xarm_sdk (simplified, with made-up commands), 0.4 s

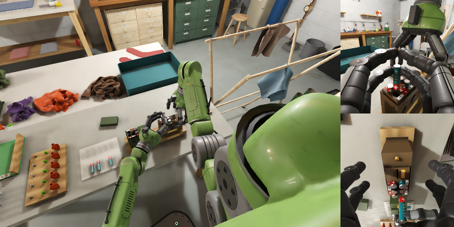R 491 -333 994, 4 20 -98, -99 17 0, 100, tips 18 -58 147, 18 58 147, -18 58 146, -18 -58 146. L 490 -249 1042, 53 -84 9, -84 -54 0, 0, tips 18 9 145, 18 -5 144, -18 -13 146, -18 13 146. Base. Camera 97 -43 1623, 52 -34 -78, -54 -84 0
right.set_servo_cartesian([491.0, -332.7, 993.8, -180.0, 11.8, -99.8])
right.set_gripper_position(673)
right.move_thumb(18.5, -58.0, 146.9)
right.move_index(18.4, 57.8, 146.7)
right.move_middle(-18.4, 57.9, 146.5)
right.move_ring(-18.4, -57.8, 146.5)
left.set_servo_cartesian([490.0, -249.2, 1042.3, -1.6, -84.7, 124.1])
left.set_gripper_position(0)
left.move_thumb(18.4, 9.0, 144.9)
left.move_index(18.4, -5.3, 143.8)
left.move_middle(-18.4, -12.6, 146.0)
left.move_ring(-18.4, 12.8, 146.2)
base.move(0.0, 0.0, 0.0)

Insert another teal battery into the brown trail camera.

right.set_servo_cartesian([491.1, -331.9, 994.6, -180.0, 11.8, -99.8])
right.move_thumb(18.5, -58.1, 146.9)
right.move_index(18.4, 57.9, 146.6)
right.move_middle(-18.4, 58.4, 146.9)
right.move_ring(-18.4, -58.0, 146.4)
left.set_servo_cartesian([489.6, -248.3, 1040.8, -1.8, -84.7, 124.3])
left.move_thumb(18.4, 8.0, 144.3)
left.move_index(18.4, -4.4, 143.3)
left.move_middle(-18.4, -5.2, 143.4)
left.move_ring(-18.4, 5.7, 143.4)
